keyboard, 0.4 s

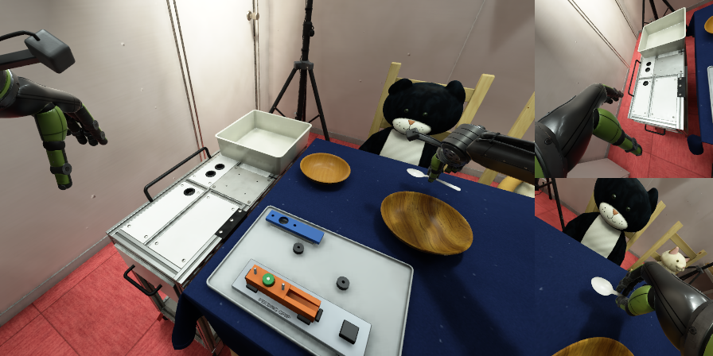R 487 454 561, 8 99 10, 61 -13 78, 5, tips 15 36 124, 24 56 125, 7 57 125, -10 41 63, -22 39 58. L -293 222 321, 0 100 0, 12 0 -99, 96, tips 15 12 123, 21 -106 124, 4 -106 125, -13 -107 122, -28 -104 102. Base. Camera 517, 0 64 77, 100 0 0

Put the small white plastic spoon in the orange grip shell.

R> a40 r34 s32 k1 q34 x3 L> d1 s1
